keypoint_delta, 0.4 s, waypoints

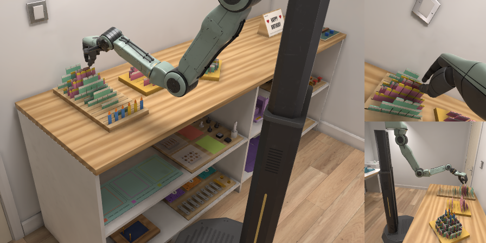R -387 739 1555, -25 93 26, -52 -36 78, 0, tips 19 42 149, 21 69 150, 8 52 89, -14 48 79. Base. Camera 914, 2 56 83, 100 -4 0

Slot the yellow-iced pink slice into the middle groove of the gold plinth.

R499512499499501501499500501t500500500i500499499m500500500r500500500 B500500500
